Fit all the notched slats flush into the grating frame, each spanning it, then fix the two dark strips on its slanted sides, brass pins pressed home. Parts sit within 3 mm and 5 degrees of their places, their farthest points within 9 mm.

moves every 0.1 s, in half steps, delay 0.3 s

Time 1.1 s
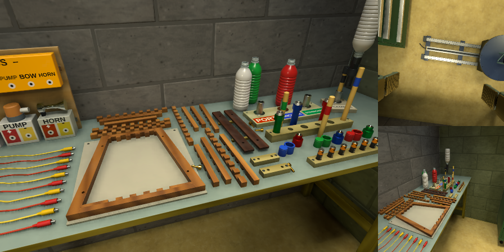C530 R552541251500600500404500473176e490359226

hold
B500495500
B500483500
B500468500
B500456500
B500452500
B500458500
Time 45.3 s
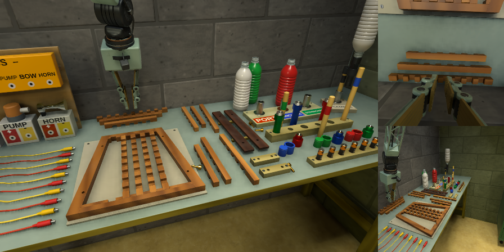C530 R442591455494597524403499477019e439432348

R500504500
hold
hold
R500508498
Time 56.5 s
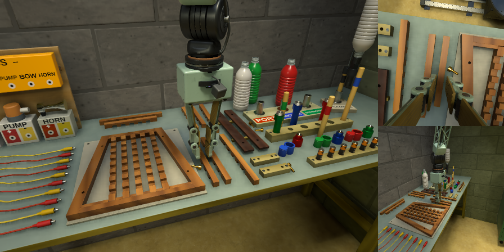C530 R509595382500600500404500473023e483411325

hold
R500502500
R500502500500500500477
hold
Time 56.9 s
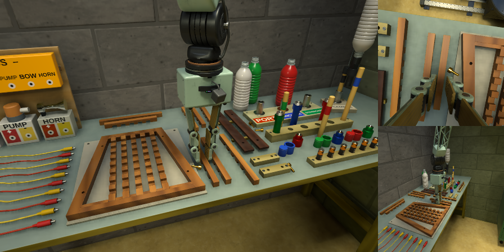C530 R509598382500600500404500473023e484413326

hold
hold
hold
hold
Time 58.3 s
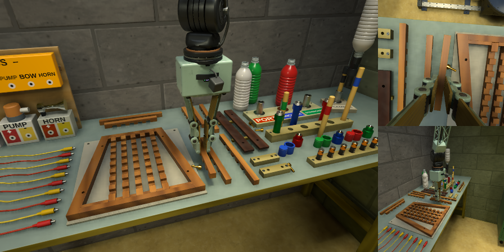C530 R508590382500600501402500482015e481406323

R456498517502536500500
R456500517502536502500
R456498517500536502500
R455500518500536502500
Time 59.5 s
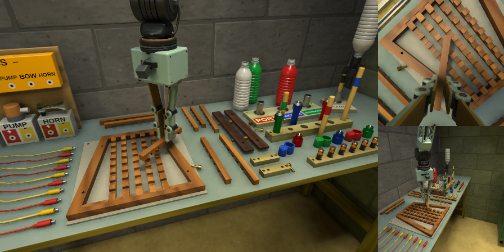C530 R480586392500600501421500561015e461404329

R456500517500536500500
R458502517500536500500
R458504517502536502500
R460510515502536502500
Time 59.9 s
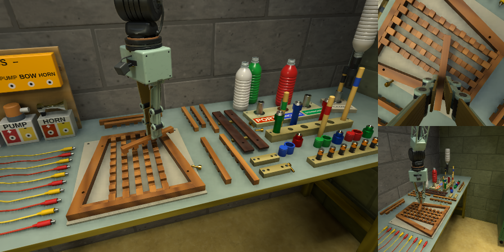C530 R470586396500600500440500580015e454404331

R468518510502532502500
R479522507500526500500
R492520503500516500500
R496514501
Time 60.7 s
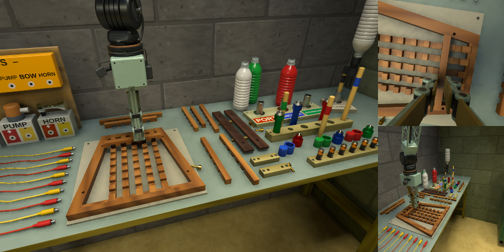C530 R460592400500600500473500596015e448409335

R498510500500502500500
R498520500
R500520500500502500500
R500512500
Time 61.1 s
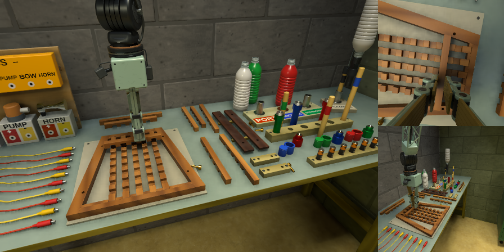C530 R460592400500600500473500596015e448409336

R500508500
R500506500500500500510
R500504500500500498505
R500502500500500498500
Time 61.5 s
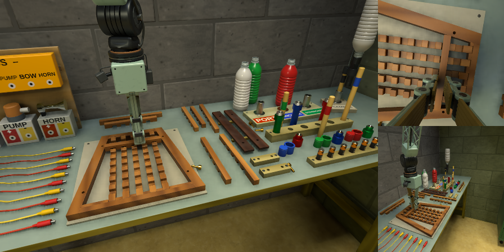C530 R460595400500600500474500597015e449411337

hold
hold
hold
R500498500
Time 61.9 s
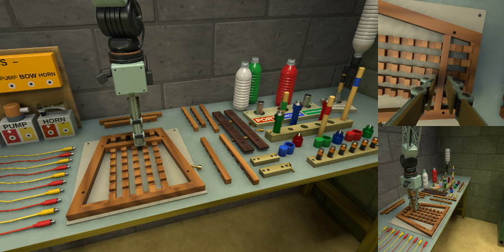C530 R460595400500600500474500597020e448412337

R500490500
R498482498
R486484482
R474494466
R477506473
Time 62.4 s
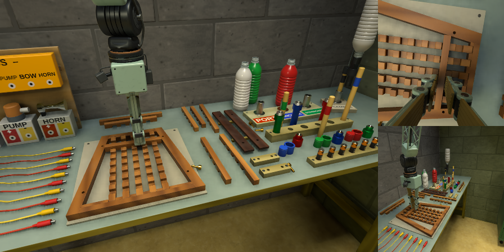C530 R460593400500600500474500597020e448410336

R491512489
R500516500
R502514500
R502516500
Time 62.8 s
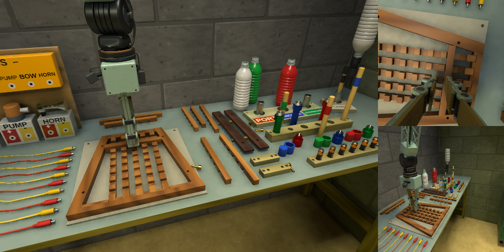C530 R456594395501600501474500597020e446408335

R502514500
hold
hold
R502492498500494500500
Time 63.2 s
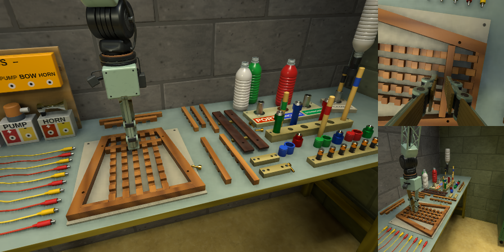C530 R456596395500600500474500597020e446409336

R508476499500488500506
R523466497498476500500
R539470493498466500500
R552484490500462500500
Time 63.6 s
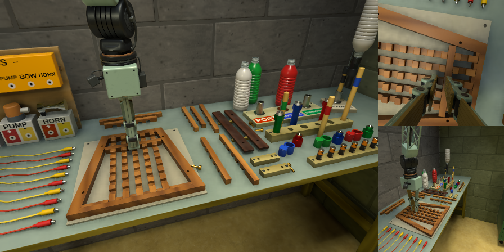C530 R456594395500600501470499595022e447407335

R556494489500462500500
R556498489500462500500
R558500489498462500500
R558500489500464498500
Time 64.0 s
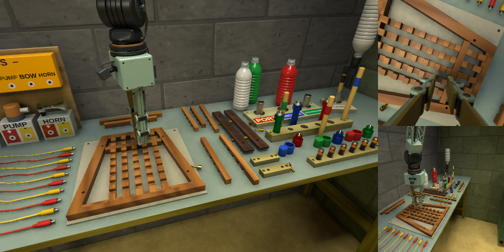C530 R466589393500600501446499584026e453404332

R556502491500464498500
R556500489500462498500
R558498489500462498500
R556500489500462498500
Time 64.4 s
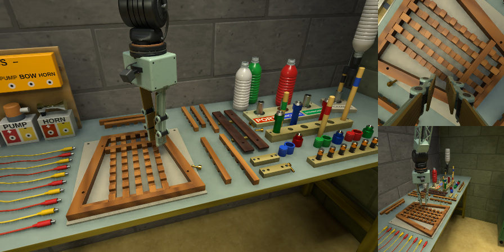C530 R478589391499600501425499566026e461405330

R556500489498462498500
R556500489498462498500
R556500491500462500500
R558500489500462500500
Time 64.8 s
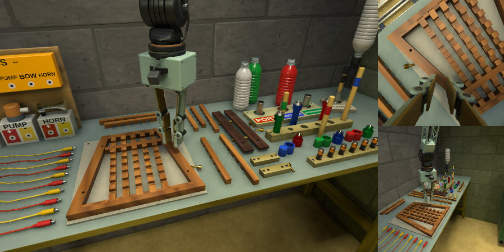C530 R490589389500600500409500542026e469405328

R558502489500462498500
R556500489500464498500
R556500489500464498500
R558504489500462498500
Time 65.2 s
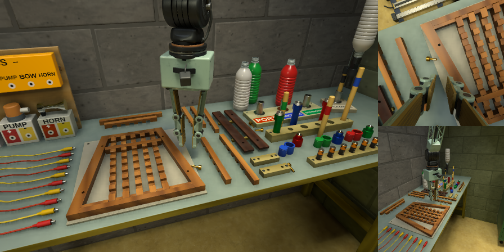C530 R502589386499600500401499514026e478407325

R554508491500462498500
R541518493500466498500
R529526496500472498500
R514526498500484498500
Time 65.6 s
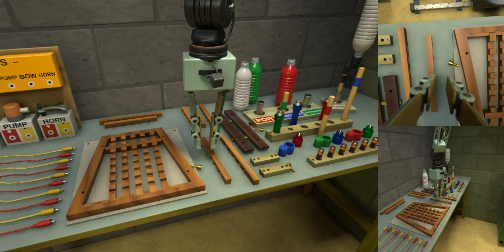C530 R514590384499600500401499487026e485409323

R504518499500494498500
hold
hold
hold
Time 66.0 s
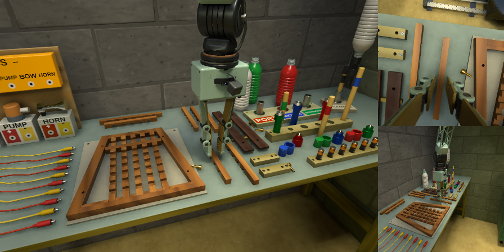C530 R518595384500600500404499473026e488413324

R500500500
hold
R500504500
R500512500
R500516500
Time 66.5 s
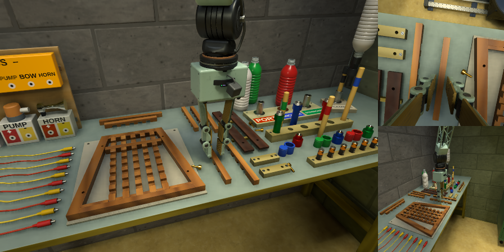C530 R518595384500600500404500473026e488413324

R500514500
R500510500
hold
hold
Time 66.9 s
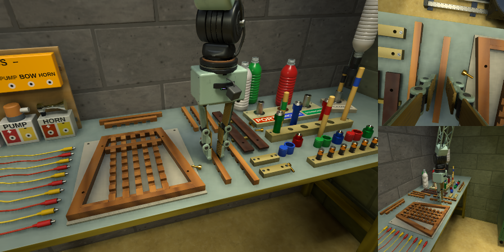C530 R518598384500600500404500473026e488415325

R500500500500500500474
hold
hold
hold
hold
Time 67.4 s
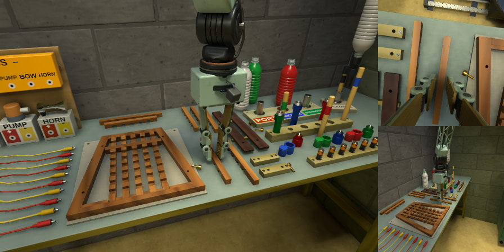C530 R518598384500600500404500473026e488415326

hold
hold
hold
R500480500
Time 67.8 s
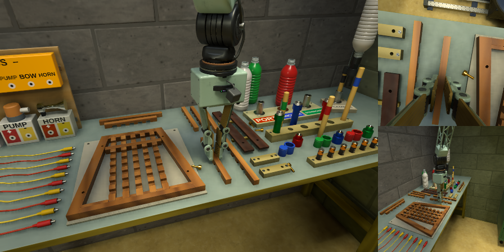C530 R518598384500600500404500473015e488415326

R498462500500502500500
R494450497500512500500
R486452498500522500500
R472462496498530502500
R460476495498534502500
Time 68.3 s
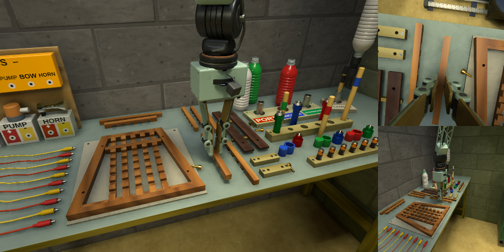C530 R517592384500600501403501477015e487410323

R452492494498536502500
R449496491500536500500
R450498494500536500500
R450500494500536502500
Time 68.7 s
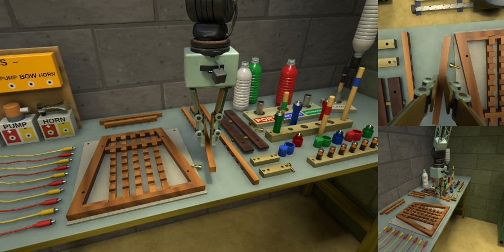C530 R511586383500600500400500497015e483405322

R450500494498536504500
R449500491500536502500
R449500491500536502500
R449500491500536502500
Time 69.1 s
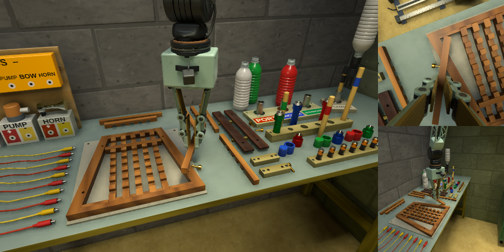C530 R499586381500600500404500528015e475402323

R450500494498536502500
R450498494498536502500
R450500494500536502500
R450500494500536502500
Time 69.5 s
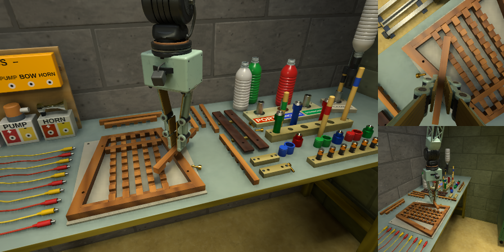C530 R488586379500600500415500553015e469399324

R449500491500538502500
R451500492500536502500
R448500493500536502500
R448502493500536502500
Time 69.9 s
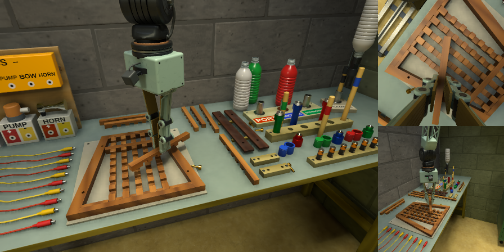C530 R478586378500600500433500574015e462397325

R450504494498536502500
R455508492498536500500
R464518495500532500500
R476524497500526502500
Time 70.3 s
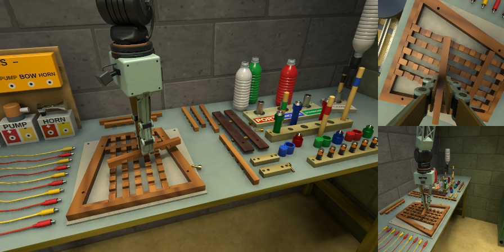C530 R467587376500600500455500589015e455396326

R490522499500514502500
R498514500
R500506500
hold
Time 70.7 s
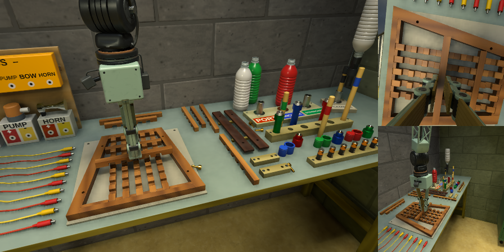C530 R461591375500600500472500596015e451399328

hold
R500500500500502500500
hold
hold
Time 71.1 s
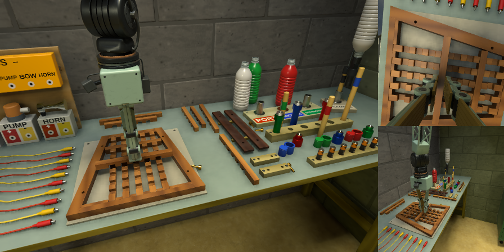C530 R461592375500600500473500596015e452399329

R500508500
R500518500
R500520500
R500512500
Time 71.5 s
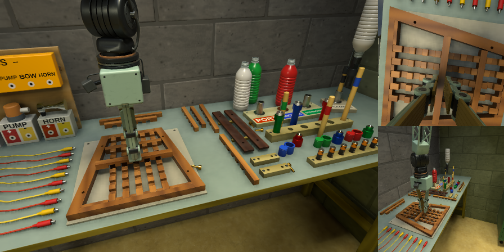C530 R461592375500600500473500596015e452400329

R500508500
R500508500500500500510
R500506498500500500505
hold
